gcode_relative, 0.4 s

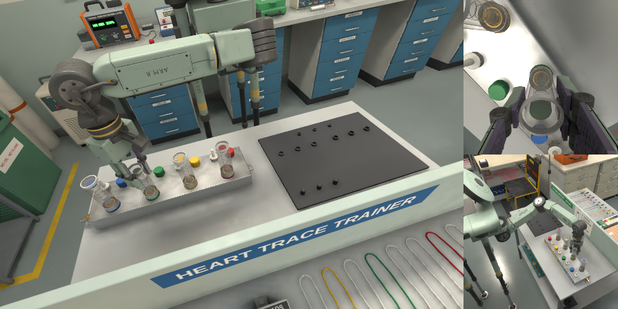R 648 -355 136, 0 0 -100, 80 -60 0, 35. Base. Camera 1040 -175 521, -69 11 -71, 26 96 -11

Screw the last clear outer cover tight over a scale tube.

G91 G1 X0.0 Y0.0 Z0.0 A0.0 B0.0 C-42.5 S28.8
